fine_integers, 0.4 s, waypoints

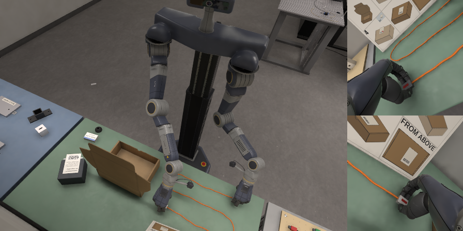R 592 104 15, 0 0 -100, 100 0 0, 15, tips 15 29 125, 23 59 125, 6 58 125, -10 40 61, -21 40 55. L 391 424 14, 0 0 -100, -100 0 0, 15, tips 15 -29 124, 23 -60 125, 6 -58 125, -10 -40 61, -21 -40 55. Base. Camera 947 240 1174, -61 -23 -76, -43 90 7
59185,10448,1486,-22261,-22167,-60,1494,1465,2893,12456,2324,5948,12509,598,5826,12544,-954,4040,6090,-2051,3970,5513,39147,42367,1446,22203,-22160,-33,1500,1515,-2889,12428,2308,-5957,12503,582,-5821,12489,-958,-4027,6069,-2075,-4028,5477,0,0,0

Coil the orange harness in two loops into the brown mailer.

57576,10441,3757,-22302,-22174,-31,49,1661,4822,11852,2268,5198,12252,538,4923,12140,-953,4038,5747,-2059,3941,5343,39241,42427,3840,22204,-22164,2,72,1714,-4735,11853,2230,-5198,12241,545,-4928,12101,-956,-4124,5725,-2084,-3999,5309,56,39,0
